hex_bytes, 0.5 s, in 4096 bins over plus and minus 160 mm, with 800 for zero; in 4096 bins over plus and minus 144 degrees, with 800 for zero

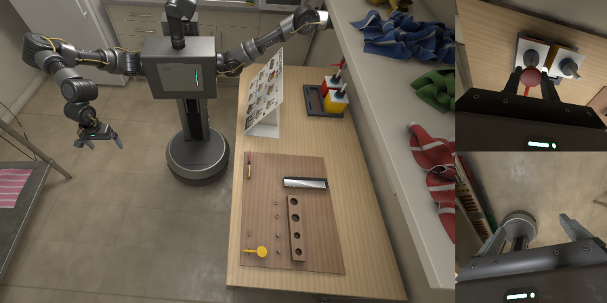R -504 795 539, 0 100 0, -100 0 -4, 110. L 634 723 1037, 0 100 0, -7 0 -100, 38. Base. Camera 949, 2 84 55, 100 -2 0

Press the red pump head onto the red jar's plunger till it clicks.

8008008008008008000007F480183B800800800BBC800800800
